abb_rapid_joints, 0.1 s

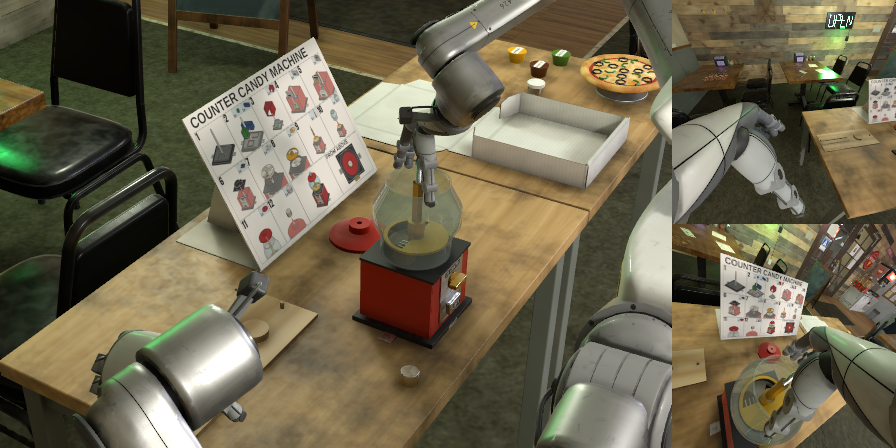R joints 113 69 -103 121 -105 83 -59, 546 -233 260, 8 8 -99, 71 -71 0, 103, tips 9 -8 133, 26 110 136, 7 112 135, -11 109 132. L joints -3 78 43 104 -78 86 -148, 443 449 392, 8 -54 -84, -99 -14 0, 104, tips 9 10 133, 25 -112 135, 6 -113 135, -11 -113 131. Torso joints 655. Base. Camera -109 1046 1092, 45 -71 -54, -85 -53 0
T_ROB_R: MoveAbsJ [113.4,69.3,-102.8,120.6,-105.0,83.0,-59.0], vmax, fine, tool0;
T_ROB_R: g_MoveTo 102.9;
T_ROB_R: Set_thumb [9.0,-8.1,133.4];
T_ROB_R: Set_index [25.6,110.4,135.5];
T_ROB_R: Set_middle [6.6,111.6,135.3];
T_ROB_R: Set_ring [-10.7,108.7,132.1];
T_ROB_L: MoveAbsJ [-2.7,78.1,43.0,104.4,-78.2,85.5,-148.0], vmax, fine, tool0;
T_ROB_L: g_MoveTo 103.7;
T_ROB_L: Set_thumb [8.8,9.9,133.1];
T_ROB_L: Set_index [24.9,-112.4,134.9];
T_ROB_L: Set_middle [6.5,-112.6,135.3];
T_ROB_L: Set_ring [-11.4,-113.3,131.3];
Set_torso [655.4];
Set_base [0.0,0.0,0.0];

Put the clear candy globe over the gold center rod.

T_ROB_R: MoveAbsJ [113.9,69.6,-102.5,120.6,-104.4,83.3,-59.6], vmax, fine, tool0;
T_ROB_R: g_MoveTo 103.7;
T_ROB_R: Set_thumb [8.1,-17.5,128.7];
T_ROB_R: Set_index [25.6,120.4,131.5];
T_ROB_R: Set_middle [6.6,119.3,132.4];
T_ROB_R: Set_ring [-10.7,118.2,128.0];
T_ROB_L: Set_middle [6.5,-112.5,135.3];
Set_base [0.0,0.1,0.0];
